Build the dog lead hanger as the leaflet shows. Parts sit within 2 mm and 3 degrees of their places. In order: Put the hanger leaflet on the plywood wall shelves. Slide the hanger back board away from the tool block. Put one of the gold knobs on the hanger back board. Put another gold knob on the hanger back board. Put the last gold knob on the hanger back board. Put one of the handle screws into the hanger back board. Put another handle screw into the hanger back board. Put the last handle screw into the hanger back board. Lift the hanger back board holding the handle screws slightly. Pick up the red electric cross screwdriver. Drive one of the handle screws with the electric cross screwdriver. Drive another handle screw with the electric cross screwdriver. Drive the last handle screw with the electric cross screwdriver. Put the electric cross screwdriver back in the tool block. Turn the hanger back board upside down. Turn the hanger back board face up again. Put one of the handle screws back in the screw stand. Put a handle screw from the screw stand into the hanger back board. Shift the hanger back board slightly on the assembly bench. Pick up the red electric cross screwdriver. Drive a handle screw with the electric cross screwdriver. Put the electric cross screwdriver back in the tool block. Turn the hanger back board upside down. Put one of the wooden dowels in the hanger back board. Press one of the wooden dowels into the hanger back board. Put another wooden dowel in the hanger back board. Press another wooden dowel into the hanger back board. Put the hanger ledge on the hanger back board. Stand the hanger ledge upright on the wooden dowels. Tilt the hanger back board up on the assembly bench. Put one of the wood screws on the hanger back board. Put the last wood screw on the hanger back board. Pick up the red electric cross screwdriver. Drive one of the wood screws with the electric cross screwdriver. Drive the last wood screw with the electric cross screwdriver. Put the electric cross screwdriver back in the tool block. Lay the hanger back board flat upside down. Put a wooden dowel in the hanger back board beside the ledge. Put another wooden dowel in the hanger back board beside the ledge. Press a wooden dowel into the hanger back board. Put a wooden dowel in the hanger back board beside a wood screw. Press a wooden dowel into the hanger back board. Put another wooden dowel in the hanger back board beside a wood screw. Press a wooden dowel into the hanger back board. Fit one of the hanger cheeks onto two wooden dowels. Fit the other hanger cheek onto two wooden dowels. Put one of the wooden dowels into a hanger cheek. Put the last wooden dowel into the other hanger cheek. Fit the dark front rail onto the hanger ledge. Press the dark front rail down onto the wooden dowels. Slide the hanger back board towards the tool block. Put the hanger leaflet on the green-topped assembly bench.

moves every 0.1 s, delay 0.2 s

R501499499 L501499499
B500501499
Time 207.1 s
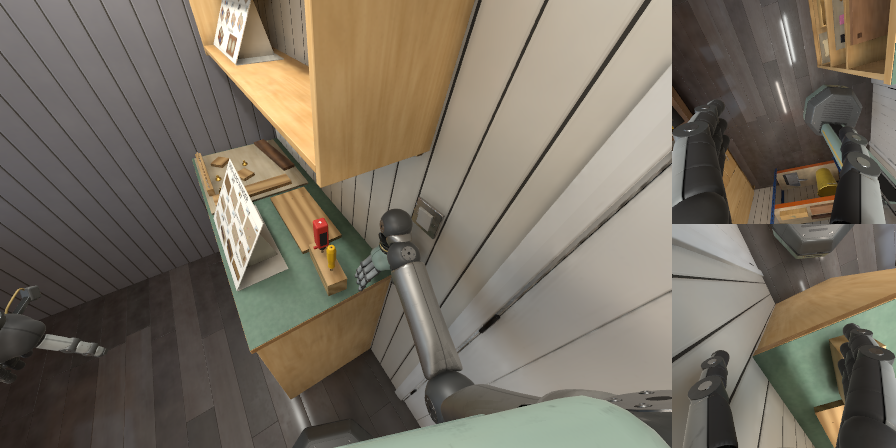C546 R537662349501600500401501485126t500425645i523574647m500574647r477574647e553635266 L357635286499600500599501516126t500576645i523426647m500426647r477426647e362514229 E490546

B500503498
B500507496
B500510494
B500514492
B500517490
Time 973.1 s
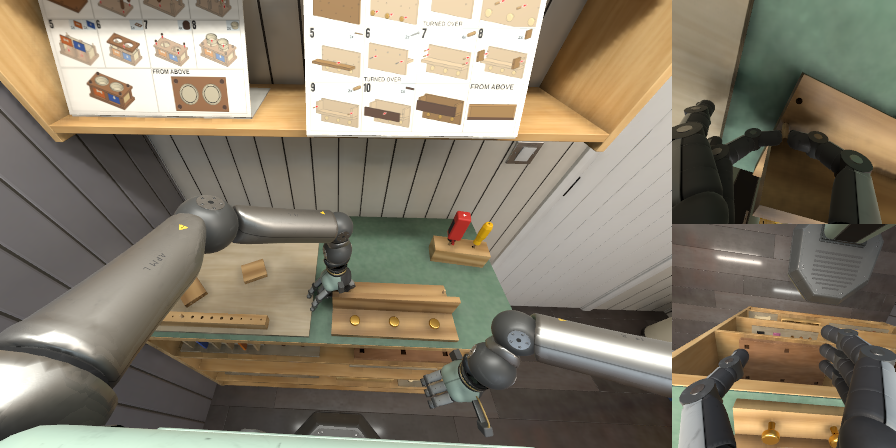C547 R571685276500600500401500485083t500449645i523550647m500549647r477550647e634582253 L498686341497600495596504529004t500512628i523417643m500491630r477418643e443575318 E502547

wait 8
L499500499
L499501500
hold
hold
Lm500503499
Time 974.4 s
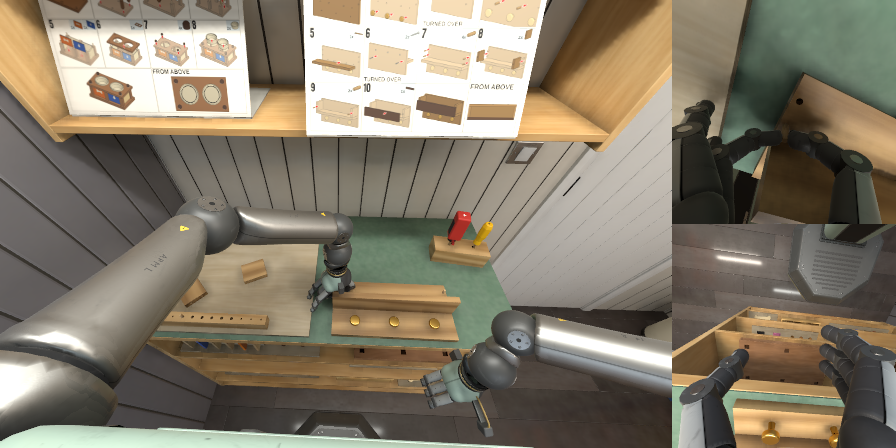C547 R571685276500600500401500485083t500449645i523550647m500549647r477550647e634582253 L498687341497600495596504529004t500512628i523417643m500491630r477418643e444576317 E502547

Lt500499500m500501500
Lt500501500m500499500
hold
Lt500501500
Lt500502500m500499500
Lt500504500m500497500
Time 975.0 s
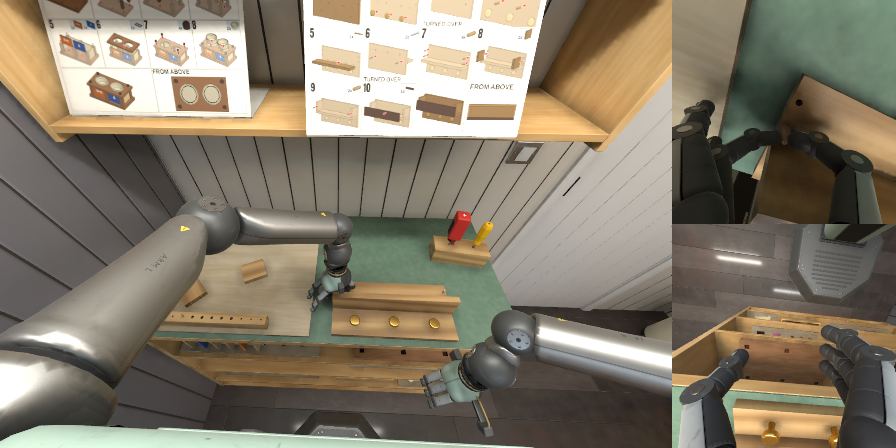C547 R571685276500600500401500485083t500449645i523550647m500549647r477550647e634582253 L498687342497600495596504529006t500513629i523417643m500490630r477418643e444576317 E502547

hold
Lt500502500i500494497m500497500r500494497
Li500488493m500498500r500487492
Li500485490m500498500r500484490
Li500487491r500487491
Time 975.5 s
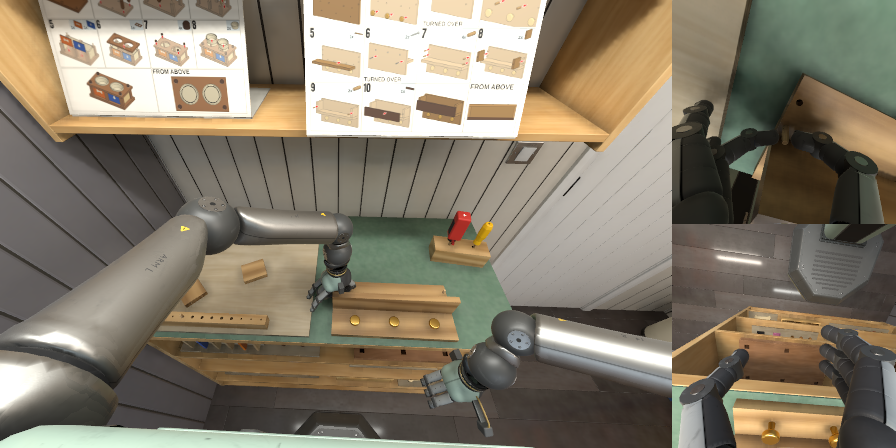C547 R571685276500600500401500485083t500449645i523550647m500549647r477550647e634582253 L498687341497600495596504529012t500517629i523414641m500487630r477415642e444576317 E502547

Li500491493r500491493
hold
Li500498498r500497497
Li500497497
hold
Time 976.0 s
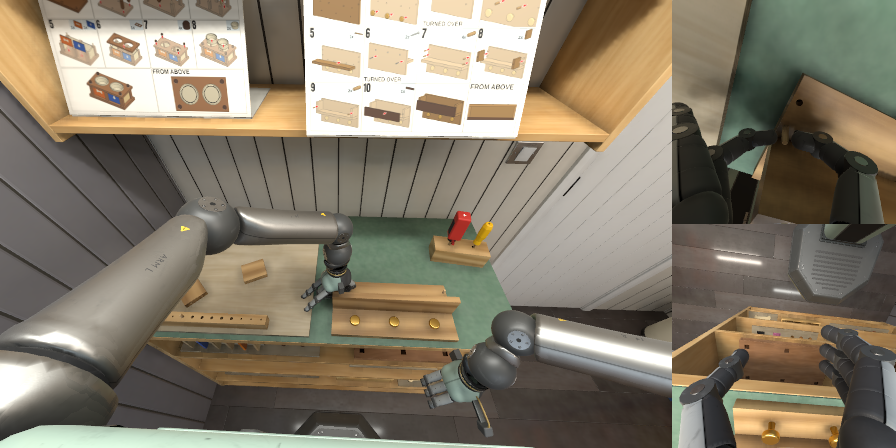C547 R571685276500600500401500485083t500449645i523550647m500549647r477550647e634582253 L498687341497600495596504529014t500517629i523400631m500485630r477399631e444576317 E502547

hold
Lr500499500
L499498498
L499494498
L498489499
L497490499
L495494498
L493497497
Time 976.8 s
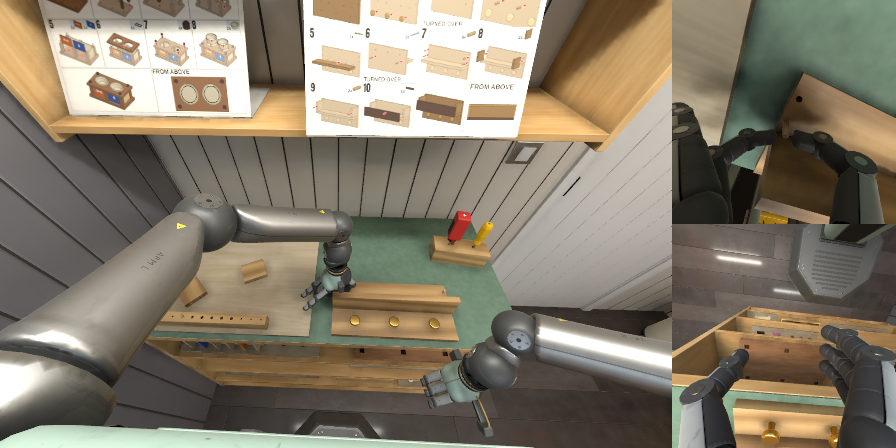C547 R571685276500600500401500485083t500449645i523550647m500549647r477550647e634582253 L497684341497600496596504529014t500517629i523400632m500485630r477397629e443575318 E502547

L492499497
L494502497
L496504497
L498507498
L498510498
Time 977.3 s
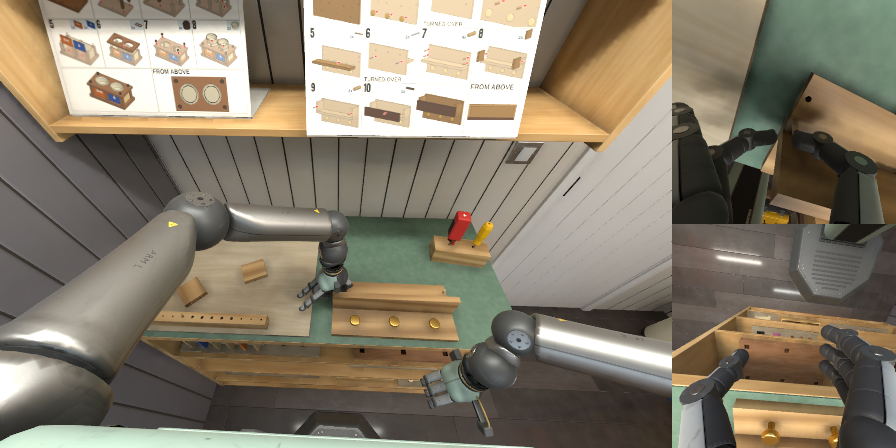C547 R571685276500600500401500485083t500449645i523550647m500549647r477550647e634582253 L495684341497600496596504529014t500517628i523400632m500485630r477397629e439574318 E502547

L497512498
L497513498t500501503
L496511497
Lt500502505
Lt500503506
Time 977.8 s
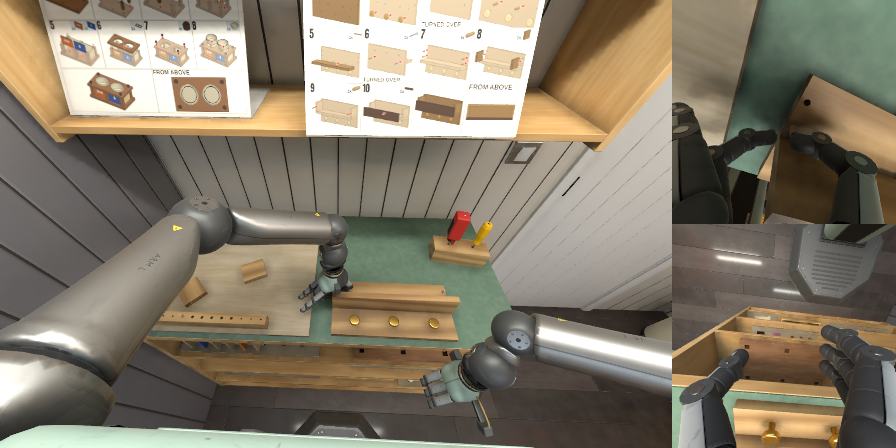C547 R571685276500600500401500485083t500449645i523550647m500549647r477550647e634582254 L495687341498600496596503529012t500515625i523400632m500485630r477397629e440576318 E502547

Lt500504507
L495506497t500505507m500499500
L494497497t500506508
L494488497t500507508
L494484498499499501500t500506506
L493483499500498501500t500501500
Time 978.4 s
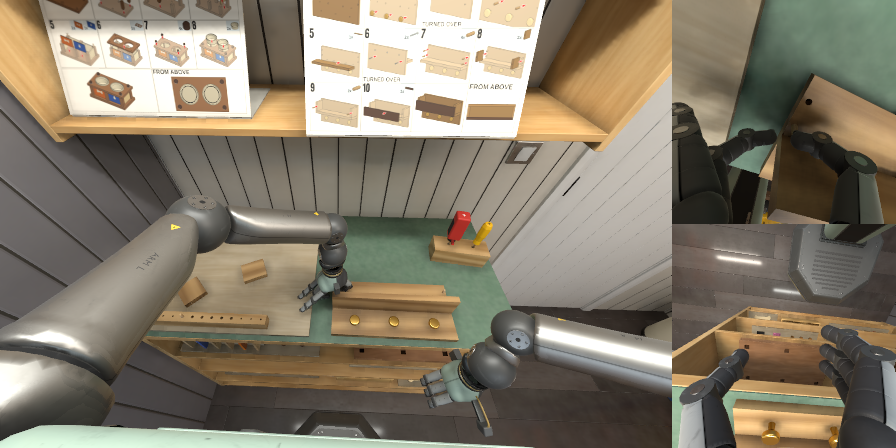C547 R571685276500600500401500485083t500449645i523550647m500549647r477550647e634582254 L494686341498600496596503529015t500518630i523400631m500485630r477397629e439575318 E502547

L487486499500496501500t500498497
L480489500500494500500t500497496
L469490502500491500500
L461489503500489500500
L453487503501486500500
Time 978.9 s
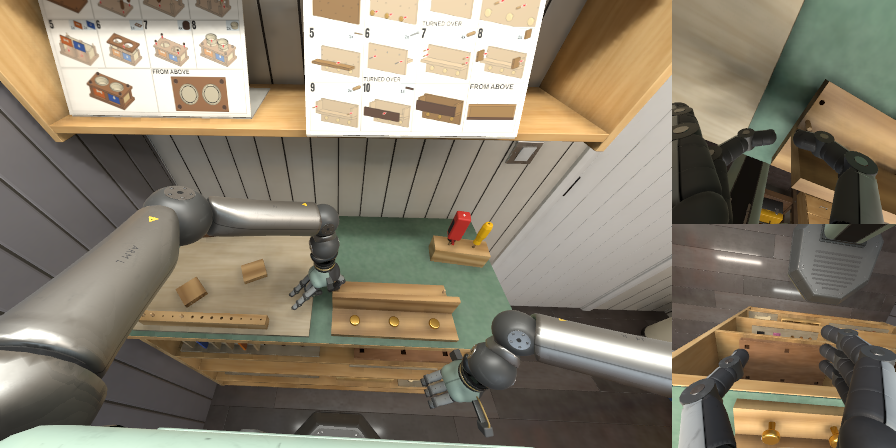C547 R571685276500600500401500485083t500449645i523550647m500549647r477550647e634582253 L489679341497600495594505535017t500519630i523400631m500484630r477397629e433571319 E502547

L448486503501484500500
L447486503500484501500
L447486503500484501500e460488487
L446488500500483501500e458488483
L448491495500483500500e459491480
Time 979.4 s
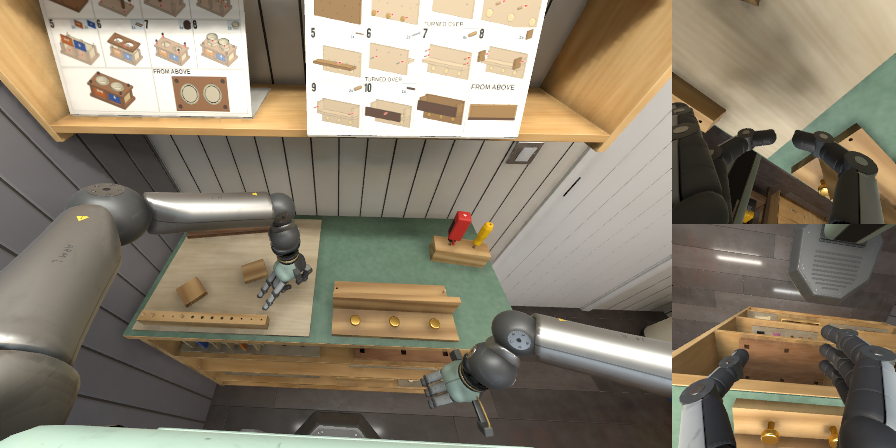C547 R571684276500600500401500485083t500449645i523550647m500549647r477550647e635582253 L462672343498600496580505560016t500518629i523400631m500484630r477397629e410567315 E502547

L447495491501483500500
L449500486501483501500
L448503482500482501500
L451504481500483500500
L451504480500483500500
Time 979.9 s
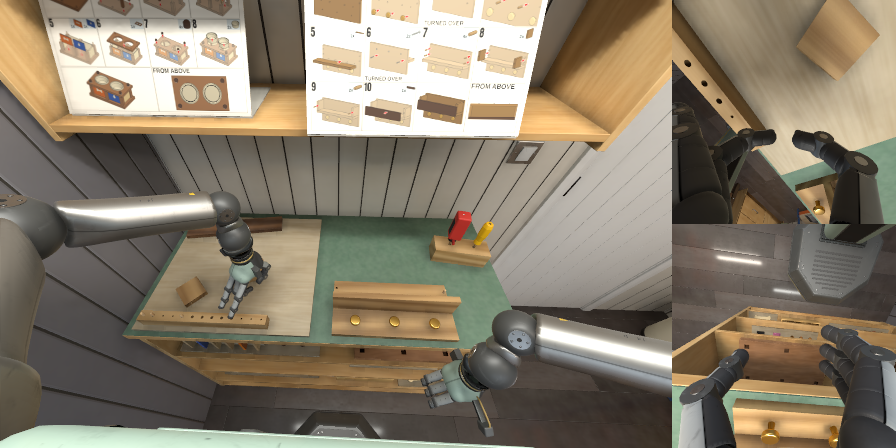C547 R571684276500600500401500485083t500449645i523550647m500549647r477550647e635582253 L434669339499600496556504583016t500518629i523400631m500484630r477397629e387562303 E502547

L451504480500483501500
L451504480500483501500
L449503481500483501500
L449501483501485500500
L449500485501487500500
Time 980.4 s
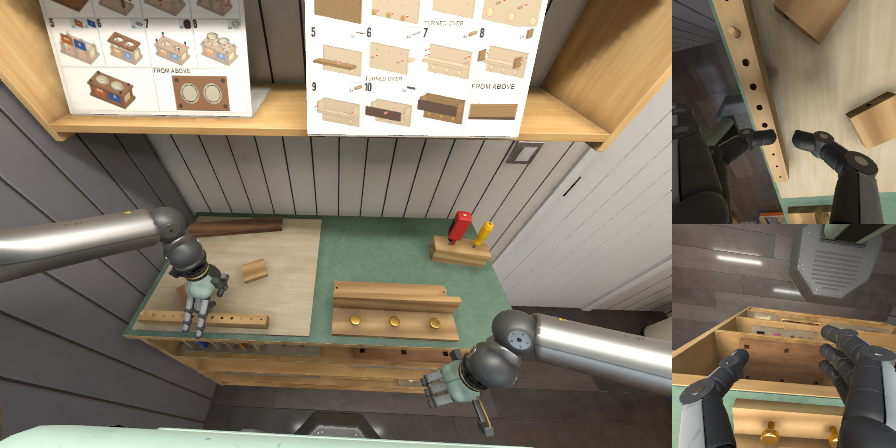C547 R571684276500600500401500485083t500449645i523550647m500549647r477550647e635582253 L407671329499600496527504596016t500518629i523400631m500484630r477397629e370562285 E502547

L455500487500490500500e487493476
L464501490500492501500
L477505494500495501500
L488509496500497500500
L496506498
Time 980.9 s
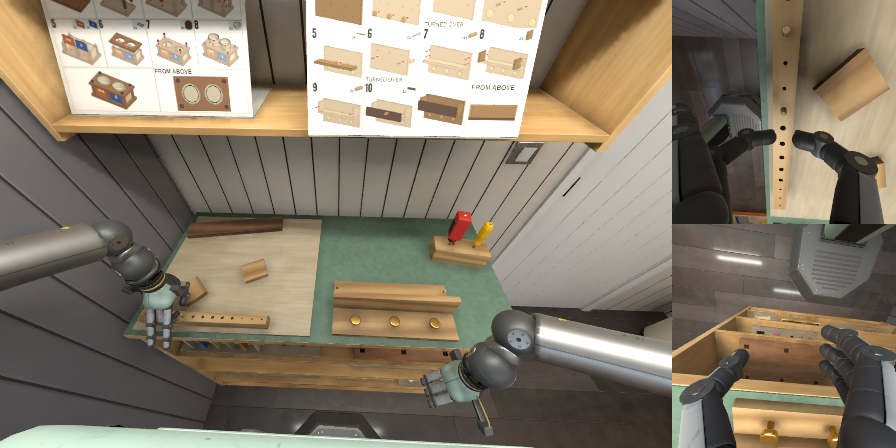C547 R571684276500600500401500485083t500449645i523550647m500549647r477550647e635582254 L384672323499600497507503600016t500518629i523400631m500484630r477397629e361560270 E502547

hold
L501499500
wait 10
L501499499
L502499498
hold
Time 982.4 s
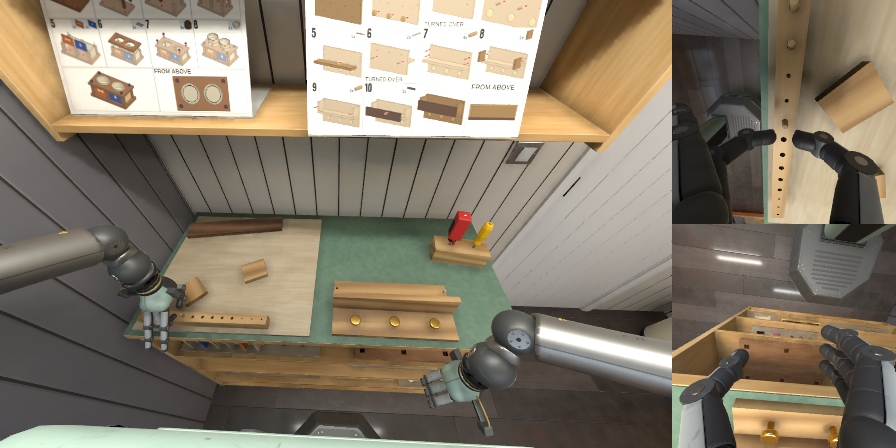C547 R571684276500600500401500485083t500449645i523550647m500549647r477550647e635582253 L382675323500600496505504600016t500518629i523400631m500484630r477397629e360560269 E502547

hold
hold
L501508499
L501516499
L501516499
L501512499
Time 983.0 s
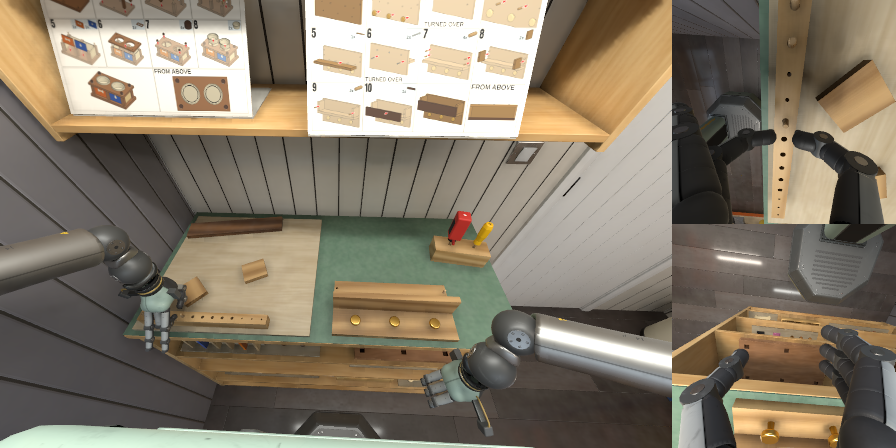C547 R571684276500600500401500485083t500449645i523550647m500549647r477550647e635582253 L382676323500600497505503600016t500518629i523400631m500484630r477397629e361561270 E502547

L500506498
L500501498
L500499499500499500500
hold
hold
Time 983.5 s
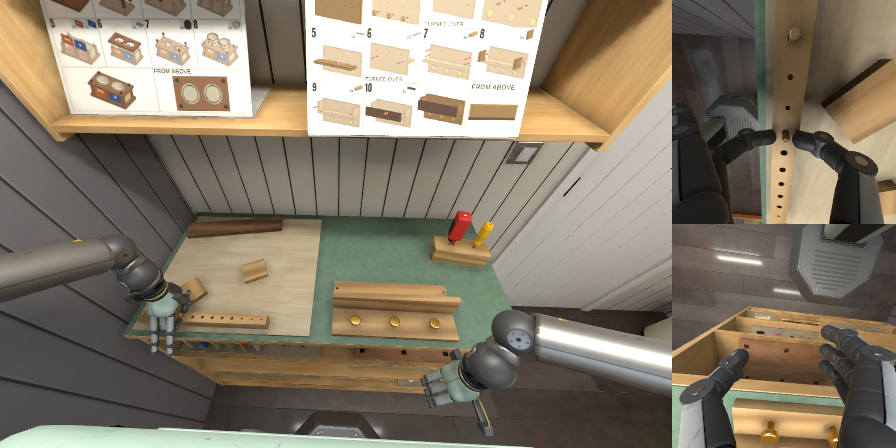C547 R571684276500600500401500485083t500449645i523550647m500549647r477550647e635582253 L382682322500600496505504600016t500518629i523400631m500484630r477397629e362563271 E502547

hold
L501498499t500497500i500498498m500503500
Lt500496500m500505500
Lt500496500
Lt500496499i500497497m500505500
Lt500496500m500505500
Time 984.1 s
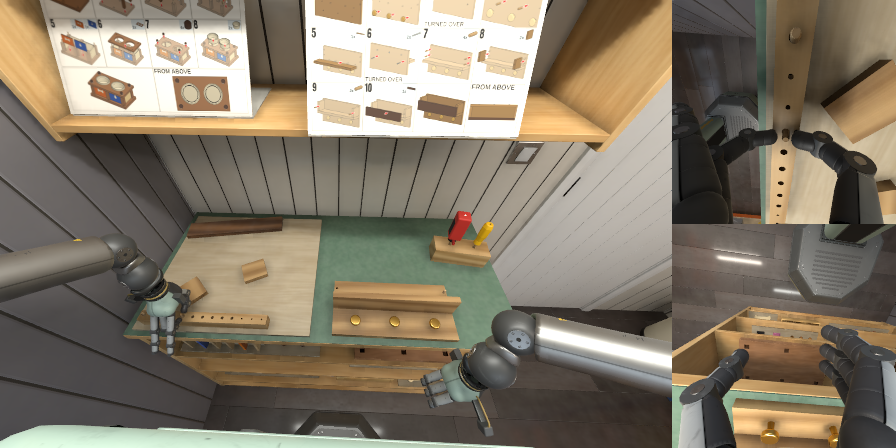C547 R571684276500600500401500485083t500449645i523550647m500549647r477550647e635582253 L383682322500600496504504600012t500516629i523400632m500486630r477397629e362563271 E502547

Lt500496500m500505500
Lt500500499m500501499
Lt500499498i500499499m500504497r500502502
Li500502502r500506505
Lt500497498i500504503m500505497r500507505
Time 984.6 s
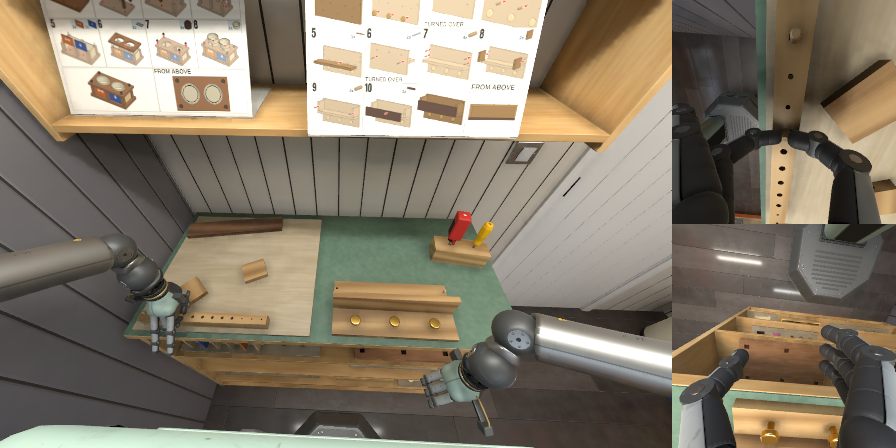C547 R571684276500600500401500485083t500449645i523550647m500549647r477550647e635582253 L383681322500600496504504600004t500513630i523401632m500491631r477397629e362563271 E502547

L501496499i500505504m500505498r500506505
L501491499i500504503r500506505
L500484499i500505503r500507505
L500478499i500502502r500505504
L502478500500501500500i500503502
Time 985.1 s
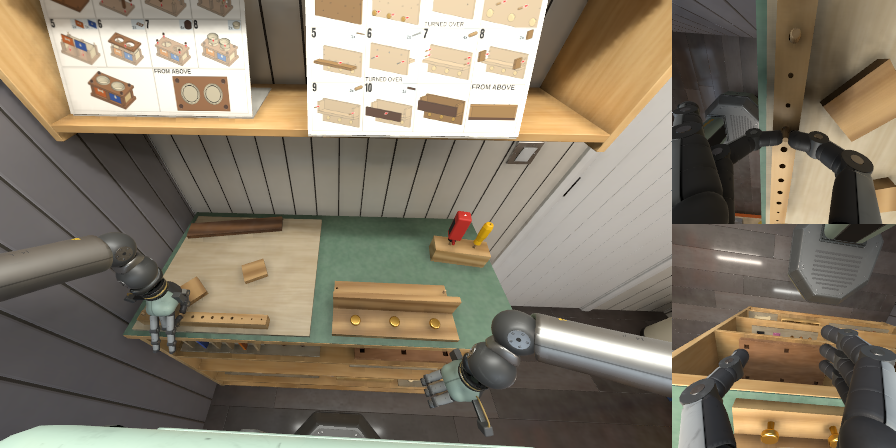C547 R571684276500600500401500485083t500449645i523550647m500549647r477550647e635582253 L383680322500600496504504600004t500513628i523406636m500492630r477404635e361562271 E502547

L505483500i500504503r500502501
L510489501500502500500i500503502r500500499
L516493504500504500500
L525494506500507500500i500499499r500503501
L535493509500509500500i500500499r500507504
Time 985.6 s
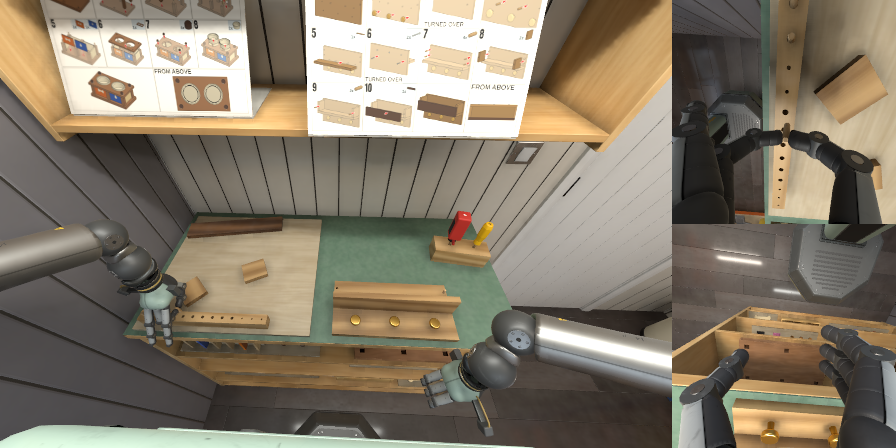C547 R571684276500600500401500485083t500449645i523550647m500549647r477550647e635582254 L385671323500600497506503600004t500513628i523411640m500492630r477411640e360560269 E502547

L544492511500512500500i500501500e515500529
L550493513500514500500i500503502r500505503e519498534
L554494514500516500500i500505503
L554495513500517500500
L555497513500518500500i500502501
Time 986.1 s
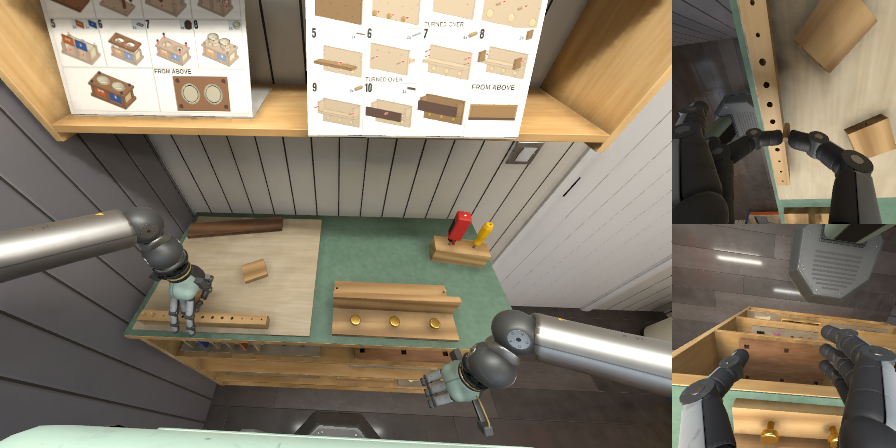C547 R571684276500600500401500485083t500449645i523550647m500549647r477550647e635582253 L404668328499600497525503597004t500513628i523413640m500492630r477417642e366559280 E502547

L554499513501518500500
L553502512501518500500i500501500
L554505512500517500500
L554508511500516500500
L554509511500516500500
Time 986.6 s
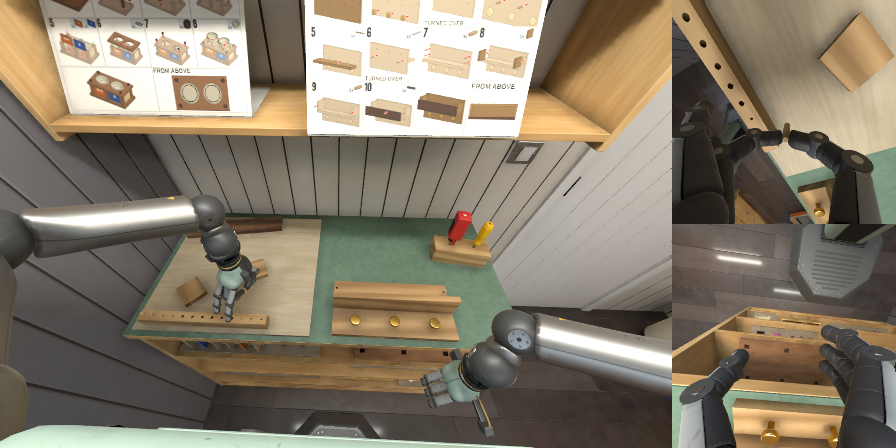C547 R571684276500600500401500485083t500449645i523550647m500549647r477550647e635582253 L433667336498600498555503583004t500513628i523417643m500492630r477418643e383562299 E502547

L554509512500516499500e550507527
L552509511500516499500e550504523
L552509511501516500500
L553509511501516500500
L552509511500516500500
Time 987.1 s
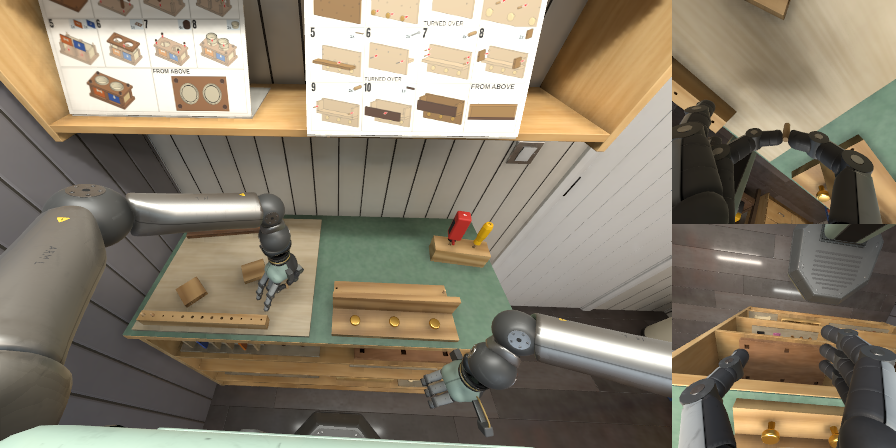C547 R571684276500600500401500485083t500449645i523550647m500549647r477550647e635582253 L462672342497600497578504563004t500513628i523418643m500492630r477418643e407566314 E502547

L552509511500516500500
L549510510500515499500
L541511508501512499500
L526513505501508500500
L512514502500504500500
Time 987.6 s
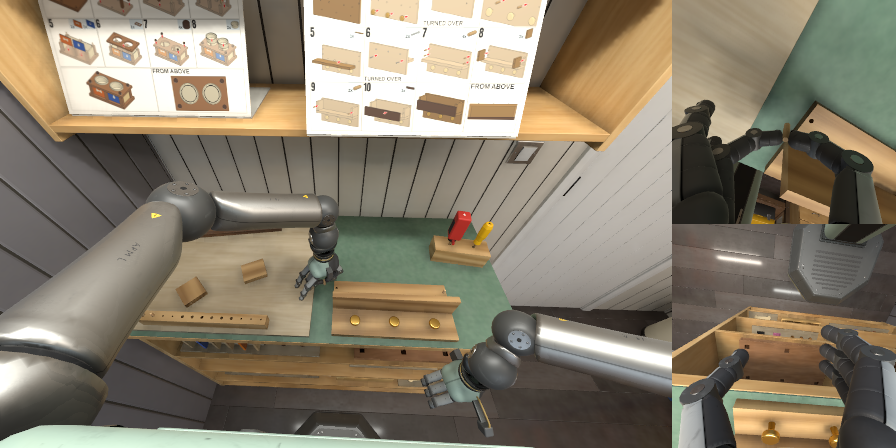C547 R571684276500600500401500485083t500449645i523550647m500549647r477550647e634582253 L488677348496600498592504540004t500513628i523418643m500492630r477418643e438570319 E502547

L503511500500502499500
L499505499
L498501499501500500500
L499499499
hold
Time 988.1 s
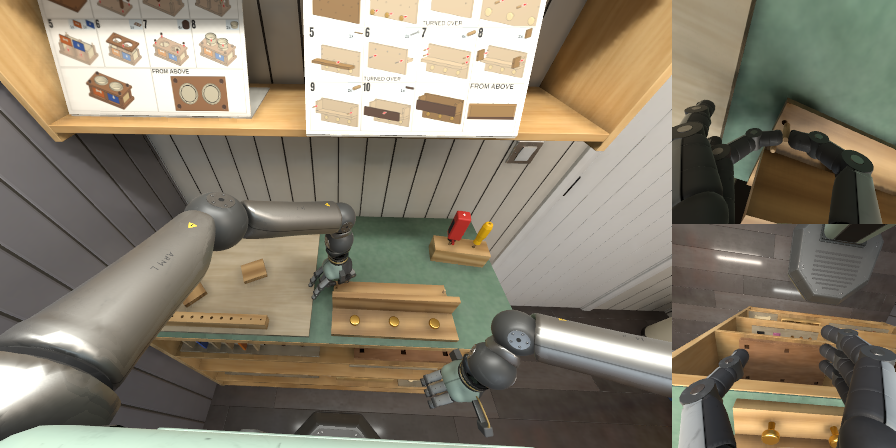C547 R571684276500600500401500485083t500449645i523550647m500549647r477550647e634582253 L498684351496600498596504529004t500513628i523418643m500492630r477418643e448574318 E502547

hold
hold
hold
hold
hold
hold
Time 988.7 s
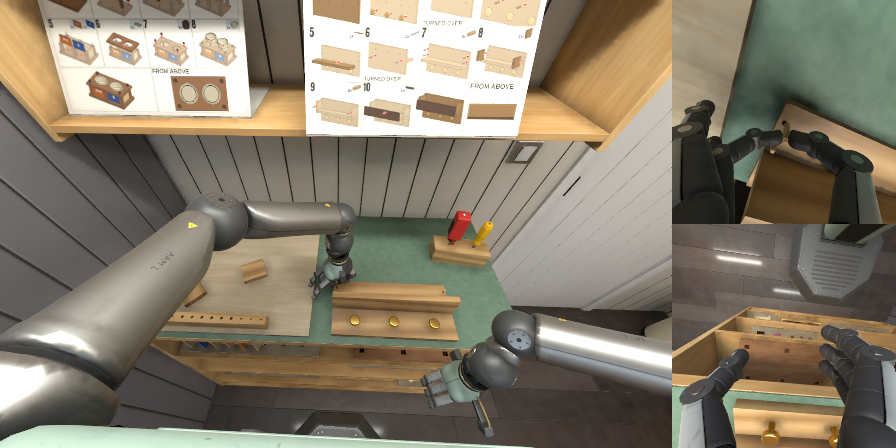C547 R571684276500600500401500485083t500449645i523550647m500549647r477550647e634582253 L498684351496600499595504529004t500513628i523418643m500492630r477418643e448574318 E502547

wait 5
L498499499
hold
L498499499
hold
hold
L498502498499500502500
L498504497498500503500
L499502497498500502500
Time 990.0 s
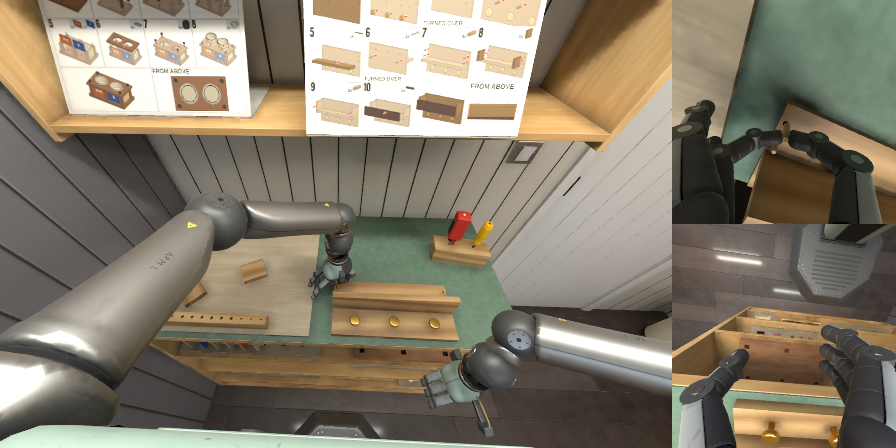C547 R571684276500600500401500485083t500449645i523550647m500549647r477550647e634582253 L498684351496600499595504529004t500513628i523418643m500492630r477418643e448574318 E502547

L499500499
hold
hold
hold
hold
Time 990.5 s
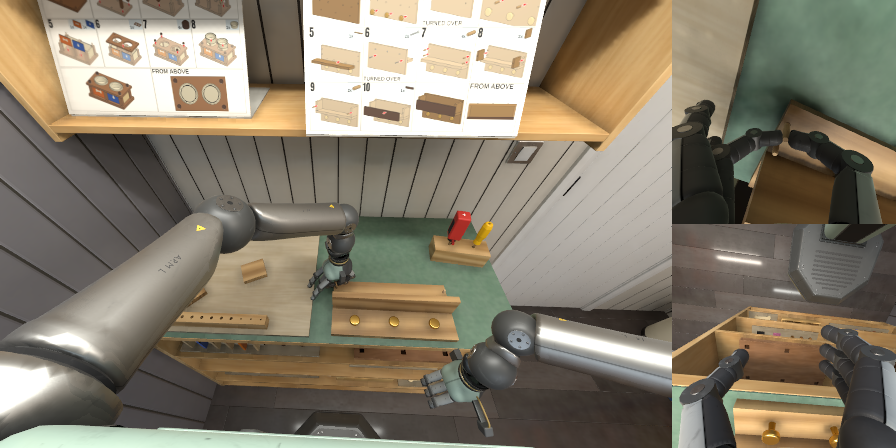C547 R571684276500600500401500485083t500449645i523550647m500549647r477550647e634582253 L497685350493600497595508529004t500513628i523418643m500492630r477418643e451575317 E502547

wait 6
L500499498
L500500498
L500501499
L499502499
hold
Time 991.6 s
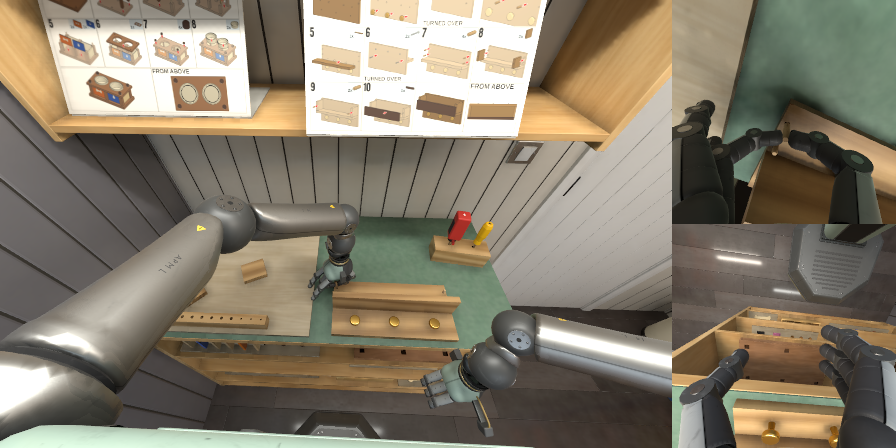C547 R571684276500600500401500485083t500449645i523550647m500549647r477550647e634582253 L498685350493600497595508529004t500513628i523418643m500492630r477418643e451575317 E502547

L499501499
L499500499
hold
hold
hold
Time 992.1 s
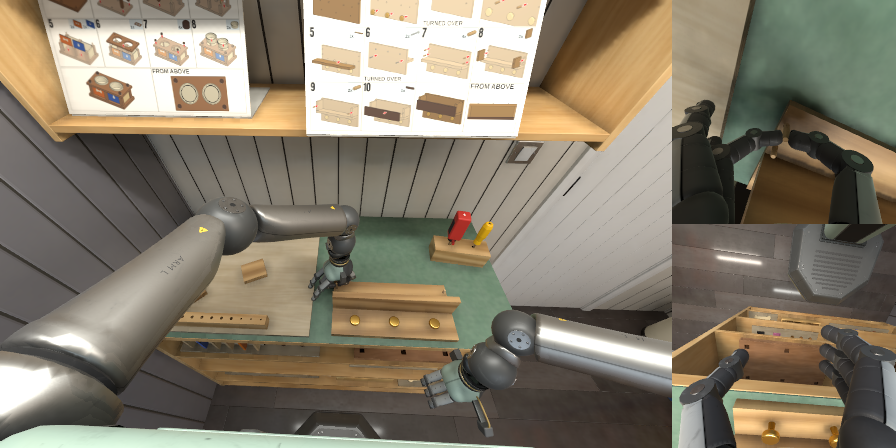C547 R571684276500600500401500485083t500449645i523550647m500549647r477550647e634582253 L498686350493600497595508529004t500513628i523418643m500492630r477418643e452575317 E502547

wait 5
L498500498
hold
hold
L498500500
hold
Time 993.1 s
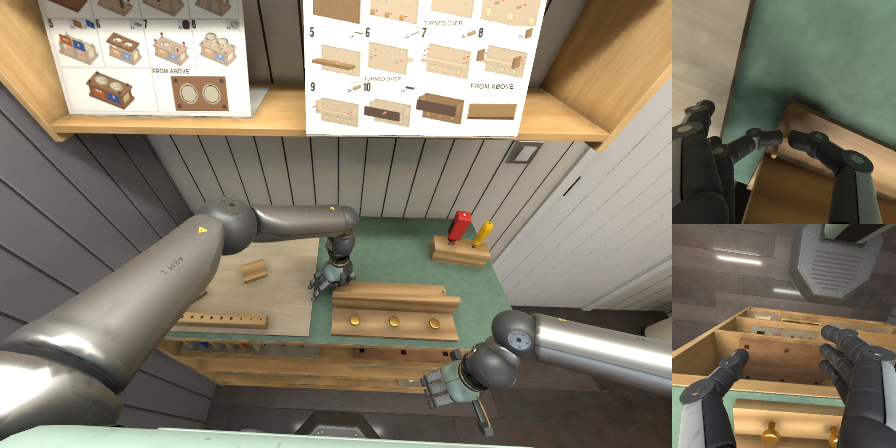C547 R571684276500600500401500485083t500449645i523550647m500549647r477550647e634582253 L498687350493600497595507529004t500513628i523418643m500492630r477418643e451575317 E502547

hold
Lt500498499m500504498
Lt500499500m500501500
Lt500501500m500499500
hold
Lt500501500m500499500
Lt500501500m500499500
Lt500503500m500497500
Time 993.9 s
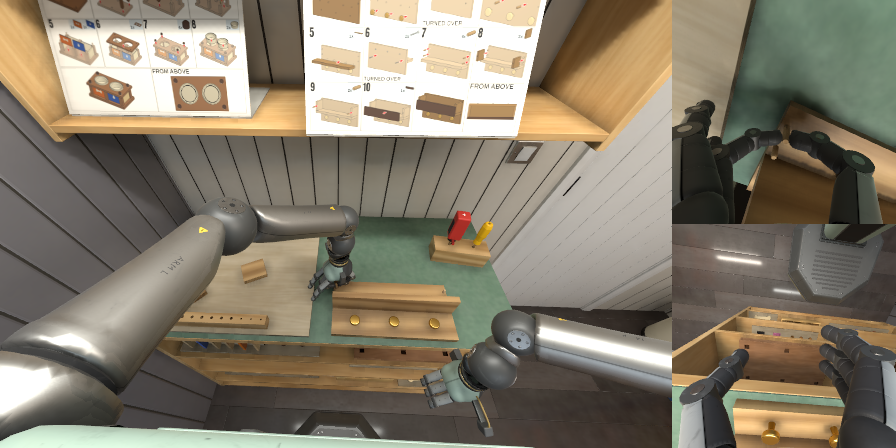C547 R571684276500600500401500485083t500449645i523550647m500549647r477550647e634582253 L498687350493600497595508529006t500514629i523418643m500491630r477418643e452575317 E502547

Lt500504500m500497500
hold
Lt500501500i500492496m500497500r500492496
Lt500499500i500488493r500487492
Li500487491m500498500r500487491
Li500488491r500490492
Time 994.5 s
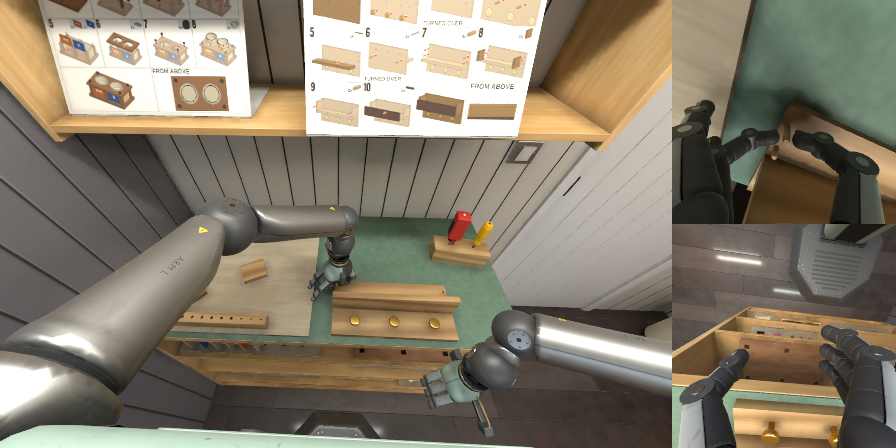C547 R571684276500600500401500485083t500449645i523550647m500549647r477550647e634582253 L498687350493600497595508529013t500518629i523418643m500488630r477417643e452576317 E502547

Li500491493r500491493
Li500494495
Li500497497r500496497
hold
hold
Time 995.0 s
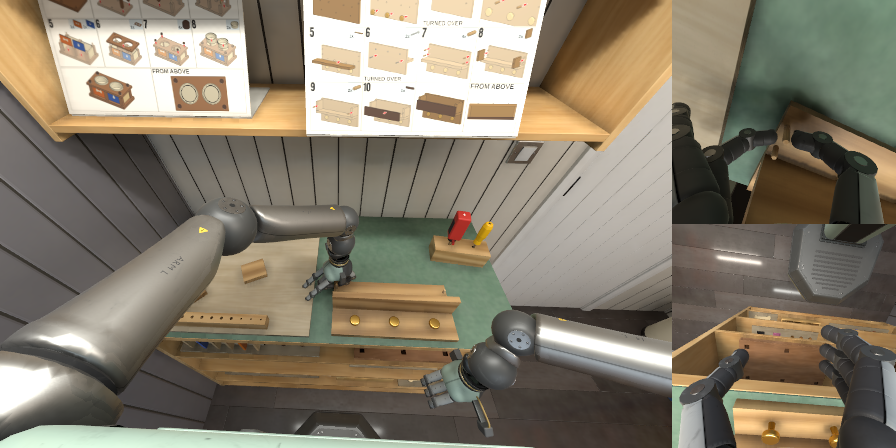C547 R571684276500600500401500485083t500449645i523550647m500549647r477550647e634582253 L498687350493600497595508529014t500517629i523400631m500486630r477399630e452576317 E502547

hold
L499498498i500499500
L499494498
L498489499
L497490499
L495494498
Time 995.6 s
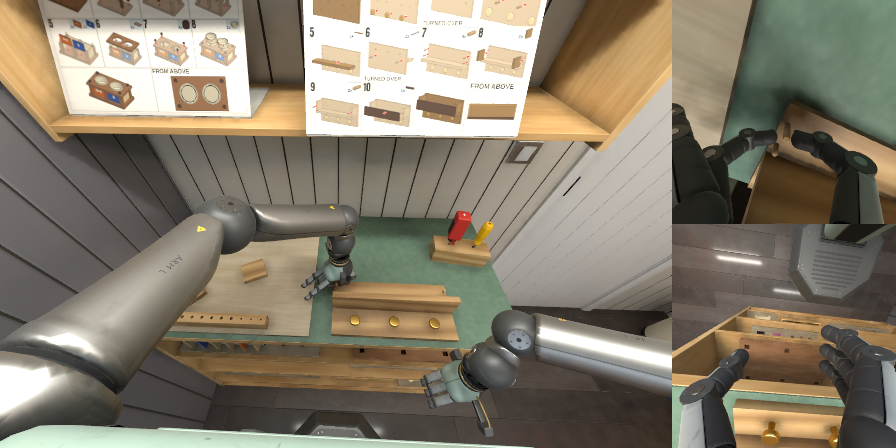C547 R571684276500600500401500485083t500449645i523550647m500549647r477550647e634582253 L498685350493600497595508529014t500517629i523397629m500486630r477398629e451575317 E502547

L493497497
L492499497
L494502497
L497504497
L497508498
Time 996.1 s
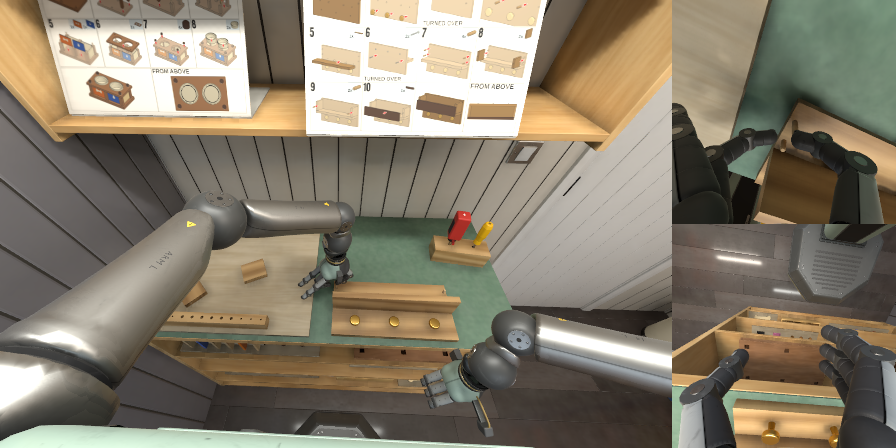C547 R571684276500600500401500485083t500449645i523550647m500549647r477550647e634582253 L495683350493600497595507529014t500517629i523397629m500486630r477398629e447573318 E502547

L497511498
L497512498
L497513498t500501503
L496511497
L495509497t500503506
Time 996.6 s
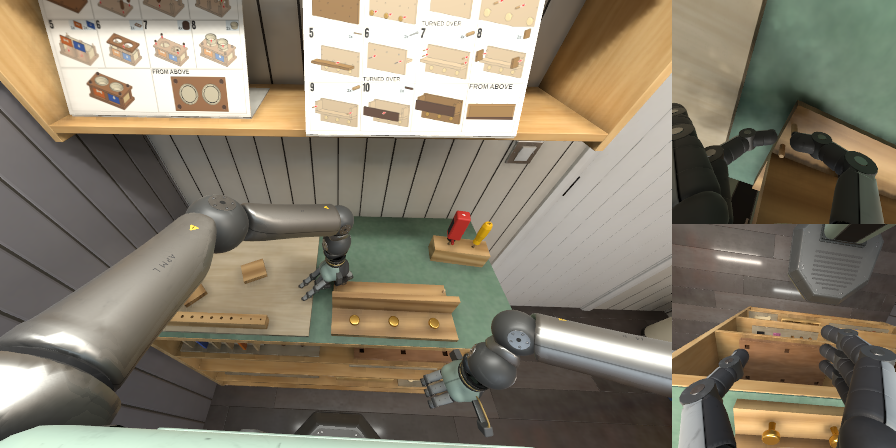C547 R571684276500600500401500485083t500449645i523550647m500549647r477550647e634582254 L495686350494600497595507529012t500515626i523397629m500485630r477398629e447575318 E502547

Lt500504507
hold
L494506497t500505508
L494498497t500506509
L494489497t500507509
L496485498
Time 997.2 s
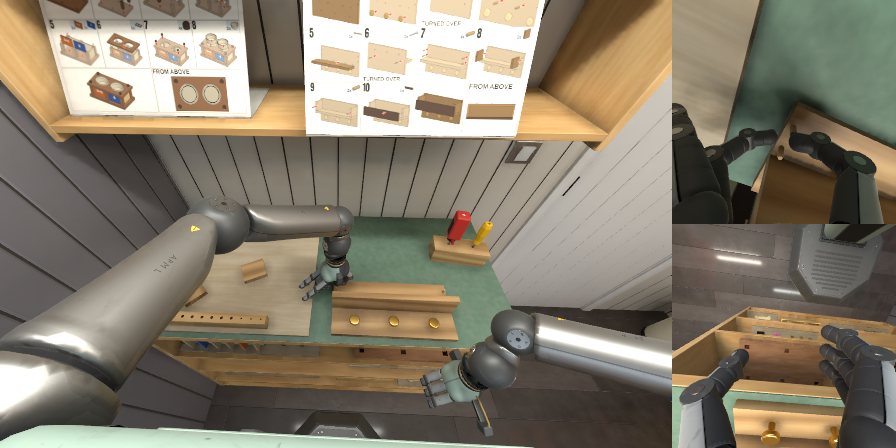C547 R571684276500600500401500485083t500449645i523550647m500549647r477550647e634582254 L495686350494600497595506529012t500515626i523397629m500485630r477398629e448575318 E502547

L499484498t500501501
L500489498t500498497
L500495498t500497496
Lt500497496
hold
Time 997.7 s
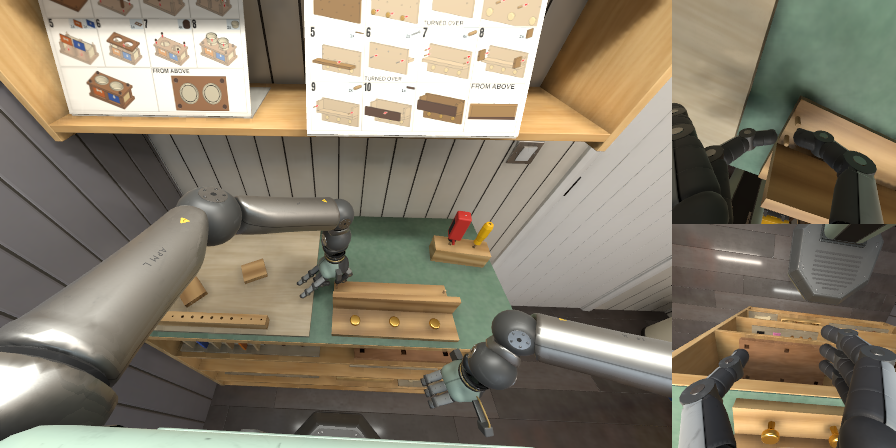C547 R571684276500600500401500485083t500449645i523550647m500549647r477550647e634582253 L495680349493600497595507529016t500519632i523397629m500485630r477398629e446571319 E502547

Lm500499500
Lt500507506m500493506
Lt500524517m500475516
Lt500544518m500460517
L499499499t500550510m500454510
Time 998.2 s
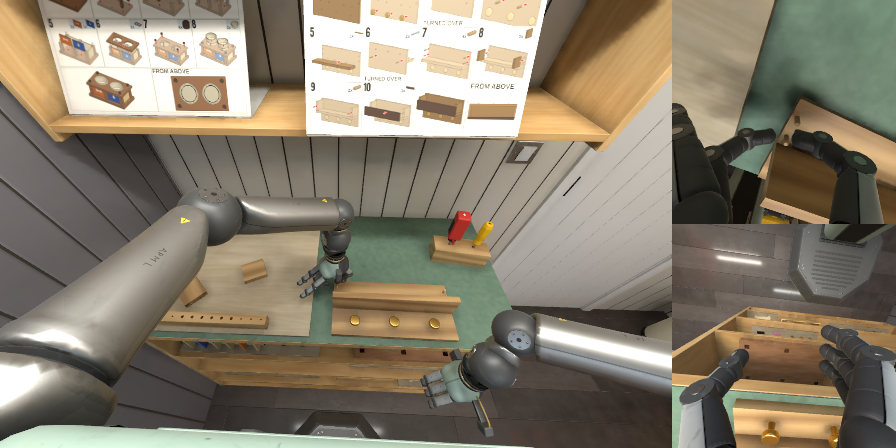C547 R571684276500600500401500485083t500449645i523550647m500549647r477550647e634582253 L495680349493600497595508529016t500517630i523397629m500484632r477398629e446571318 E502547

Lt500539501m500463501
Lt500523497
Lt500511497
hold
L498498499t500500499m500501499
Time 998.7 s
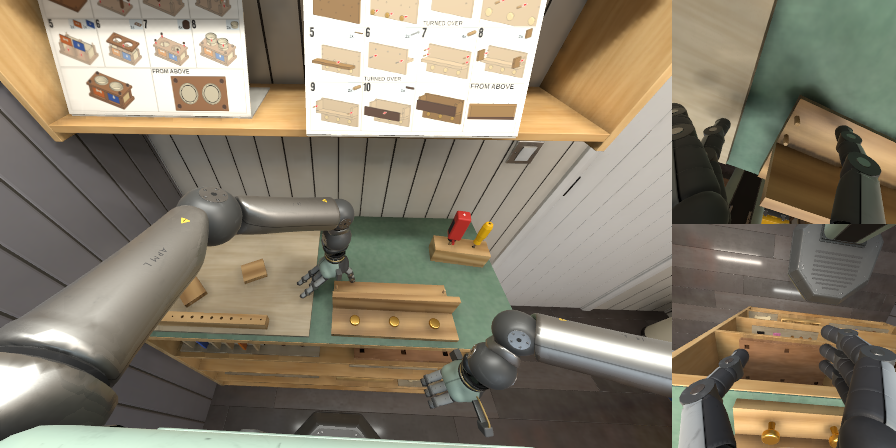C547 R571684276500600500401500485083t500449645i523550647m500549647r477550647e634582253 L495680349493600497595508529126t500573646i523397629m500428647r477398629e446571318 E502547

L492491502500499500500t500496500m500505500
L484483505500498500500t500492500m500508500
L473479508501497500500t500490500m500510500
L462480508501496500500t500490500m500510500
L452487506501495499500t500491499m500511499
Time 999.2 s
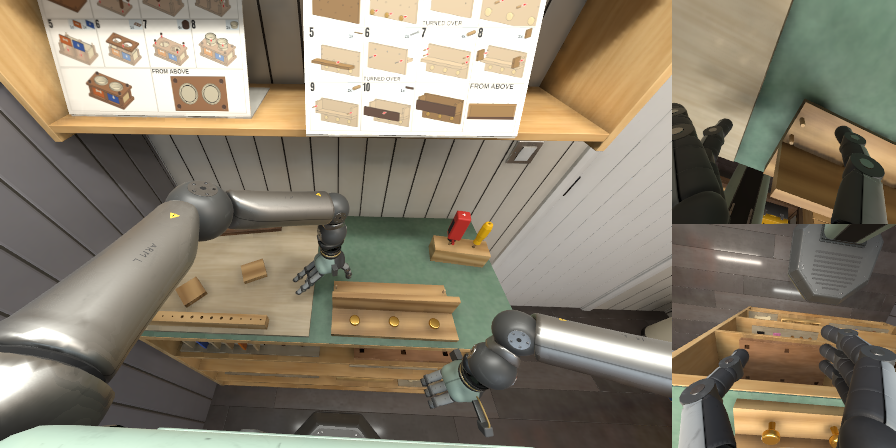C547 R571684276500600500401500485083t500449645i523550647m500549647r477550647e634582253 L490676351493600497595508531118t500569646i523397629m500434647r477398629e442569319 E502547

L447495503500494499500m500510500
L446500502500494499500t500494500m500504500
L445501502501494499500t500494500m500504500
L444501502501494499500t500503500m500504500
L444501502501494499500t500499500i500503502m500511500r500502502
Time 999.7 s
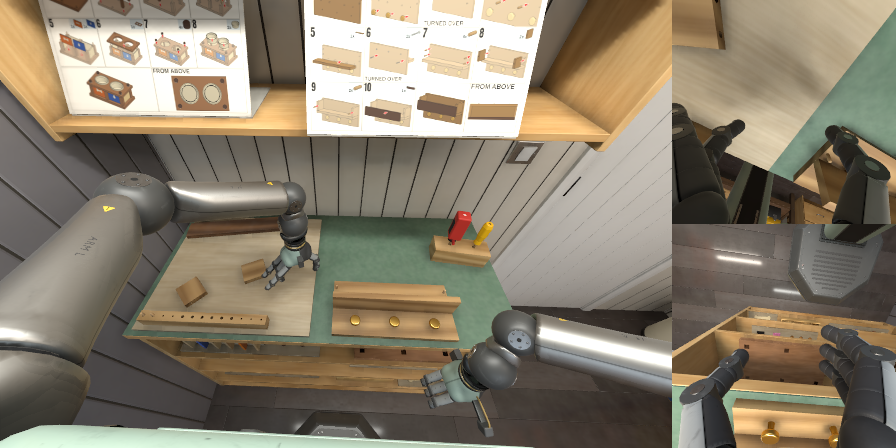C547 R571684276500600500401500485083t500449645i523550647m500549647r477550647e635582253 L465672354495600497591506541094t500558645i523397629m500447647r477398629e420564318 E502547

L444501502501494499500t500500499i500500499m500501500r500500499
L444501502501494500500t500495500i500499499m500498500
L446500501500494500500t500495500
L446500500500494499500t500496500r500496496e474494485
L445500500501494499500r500496496
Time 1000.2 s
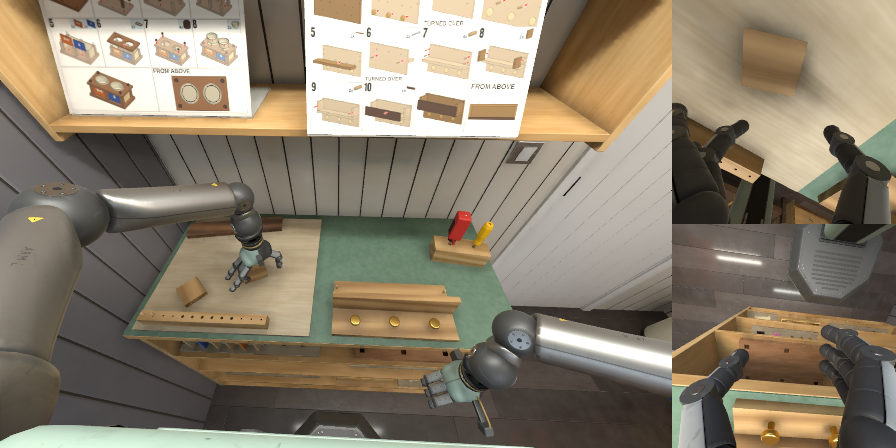C547 R571684276500600500401500485083t500449645i523550647m500549647r477550647e635582253 L438672356496600499587504550088t500557645i523398630m500451647r477400632e398563310 E502547

L445499498501495499500
L445499496501495499500
L444499495501495500500
L447499495500495500500r500496496
L447499495500495499500
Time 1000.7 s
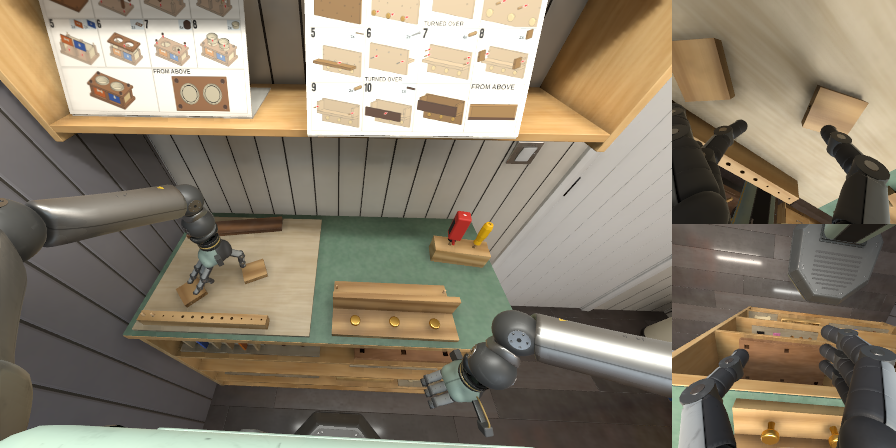C547 R571684276500600500401500485083t500449645i523550647m500549647r477550647e635582253 L406673355499600499580502559086t500553645i523397629m500449647r477401633e383560300 E502547

L448499494501495499500
L449500494501495500500r500496496
L457504495501496500500
L466510496500496500500
L482513498500498500500
